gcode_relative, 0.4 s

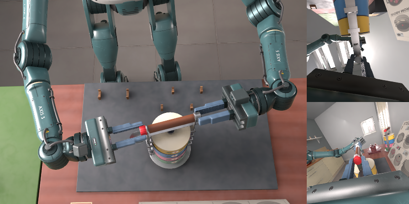R 606 -22 253, -10 99 0, 98 10 -14, 22. L 590 132 252, 11 -99 1, 93 10 34, 21. Base. Camera 841 1 1004, -38 3 -93, 15 99 -3

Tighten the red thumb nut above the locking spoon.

T1 G91 G1 X0.1 Y-0.8 Z-0.8 A-6.1 B46.8 C-2.7 S0.2
T2 G91 G1 X-0.2 Y-0.1 Z0.6 A5.8 B-45.1 C-2.5 S0.1
